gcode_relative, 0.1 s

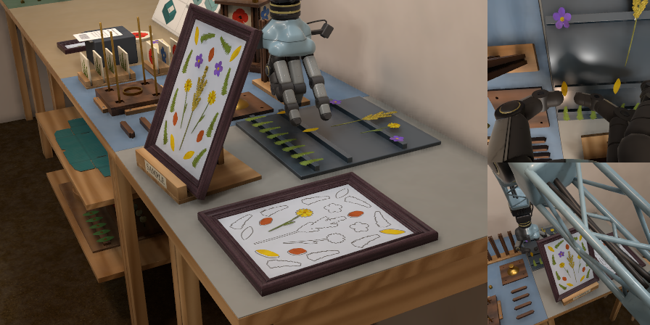R 790 215 43, -1 -2 -100, -4 -100 2, 17, tips 0 -21 158, 30 124 157, 0 19 160, -30 122 159. Camera 252 -1013 560, 30 85 -44, 93 -36 -4

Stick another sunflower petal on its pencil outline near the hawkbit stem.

G91 G1 X-0.9 Y0.8 Z-1.6 A0.2 B0.0 C-0.1 S15.9
